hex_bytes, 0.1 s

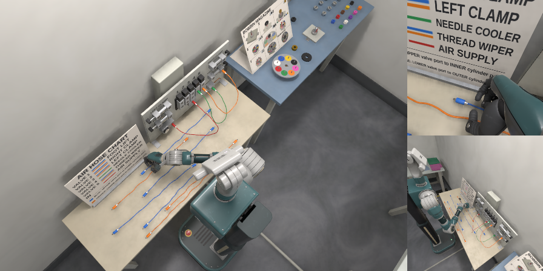R -220 1661 503, -33 87 -35, -71 2 71, 9, tips 17 30 107, 17 65 108, 6 43 74, -10 40 66, -21 39 60. Base. Camera 1702, 4 92 39, 100 -4 0

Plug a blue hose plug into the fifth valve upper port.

81E8328208007F67F6E71800800800800800800800800800800800800800800800800800800
